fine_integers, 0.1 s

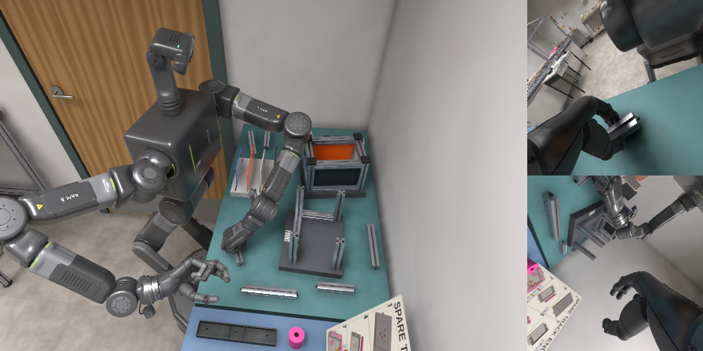R 300 -400 1130, 100 -4 0, 4 100 -1, 43, tips 15 17 124, 24 75 125, 6 76 125, -10 40 66, -22 39 59. L 209 -128 870, 0 0 -100, 84 54 0, 20, tips 15 -29 124, 23 -64 125, 6 -64 125, -10 -41 64, -21 -39 58. Base. Camera 550 -736 1904, -25 67 -70, 95 32 -3
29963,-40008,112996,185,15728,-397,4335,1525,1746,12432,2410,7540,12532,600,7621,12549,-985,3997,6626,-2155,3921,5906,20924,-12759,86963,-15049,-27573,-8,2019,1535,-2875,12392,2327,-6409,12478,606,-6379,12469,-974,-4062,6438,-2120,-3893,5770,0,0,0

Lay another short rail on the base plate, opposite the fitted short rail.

29956,-40018,112993,182,15744,-401,4347,1453,1711,12435,2407,7543,12530,597,7624,12546,-994,3998,6597,-2135,3922,5910,20910,-12771,86993,-15049,-27570,3,459,1634,-4666,11825,2203,-5532,12199,560,-5498,12137,-974,-4061,6150,-2006,-3938,5529,-7,2,-3
